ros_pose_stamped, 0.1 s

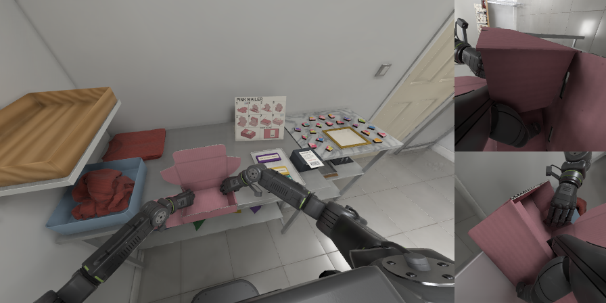R 504 -111 862, 27 3 -96, -1 100 2, 25, tips 14 25 103, 18 62 105, 4 64 104, -11 62 102, -23 64 92. L 515 94 862, 70 4 -71, 0 100 5, 0, tips 14 -36 103, 18 -49 105, 3 -44 103, -10 -43 101, -23 -45 91. Base. Camera 132 -17 1522, 69 -15 -71, -21 -98 0
right_pose: {position: {x: 0.5036, y: -0.1115, z: 0.8622}, orientation: {x: -0.004, y: 0.991, z: 0.013, w: 0.135}}
right_gripper: {position: 0.0252}
right_thumb: {thumb_x: 0.0139, thumb_y: 0.0252, thumb_z: 0.1031}
right_index: {index_x: 0.0175, index_y: 0.0621, index_z: 0.1049}
right_middle: {middle_x: 0.0037, middle_y: 0.0641, middle_z: 0.1045}
right_ring: {ring_x: -0.0109, ring_y: 0.0623, ring_z: 0.1025}
right_little: {little_x: -0.0231, little_y: 0.0640, little_z: 0.0921}
left_pose: {position: {x: 0.5147, y: 0.0937, z: 0.8616}, orientation: {x: 0.012, y: 0.925, z: 0.024, w: 0.380}}
left_gripper: {position: 0.0000}
left_thumb: {thumb_x: 0.0142, thumb_y: -0.0362, thumb_z: 0.1026}
left_index: {index_x: 0.0175, index_y: -0.0486, index_z: 0.1054}
left_middle: {middle_x: 0.0030, middle_y: -0.0444, middle_z: 0.1034}
left_ring: {ring_x: -0.0104, ring_y: -0.0434, ring_z: 0.1012}
left_little: {little_x: -0.0228, little_y: -0.0445, little_z: 0.0914}
base: {forward: 0.0000, left: 0.0000, turn_left: 0.000}

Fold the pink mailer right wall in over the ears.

right_pose: {position: {x: 0.5048, y: -0.1138, z: 0.8574}, orientation: {x: -0.010, y: 0.991, z: -0.029, w: 0.132}}
right_gripper: {position: 0.0058}
right_thumb: {thumb_x: 0.0139, thumb_y: 0.0403, thumb_z: 0.0991}
right_index: {index_x: 0.0175, index_y: 0.0550, index_z: 0.1039}
right_middle: {middle_x: 0.0037, middle_y: 0.0600, middle_z: 0.1045}
right_ring: {ring_x: -0.0110, ring_y: 0.0594, ring_z: 0.1025}
right_little: {little_x: -0.0231, little_y: 0.0617, little_z: 0.0921}
left_pose: {position: {x: 0.5142, y: 0.0923, z: 0.8592}, orientation: {x: 0.014, y: 0.925, z: 0.023, w: 0.379}}
left_thumb: {thumb_x: 0.0152, thumb_y: -0.0504, thumb_z: 0.0968}
left_index: {index_x: 0.0170, index_y: -0.0375, index_z: 0.1012}
left_middle: {middle_x: 0.0033, middle_y: -0.0426, middle_z: 0.1025}
left_ring: {ring_x: -0.0104, ring_y: -0.0441, ring_z: 0.1006}
left_little: {little_x: -0.0229, little_y: -0.0446, little_z: 0.0914}
base: {forward: 0.0000, left: -0.0001, turn_left: 0.000}
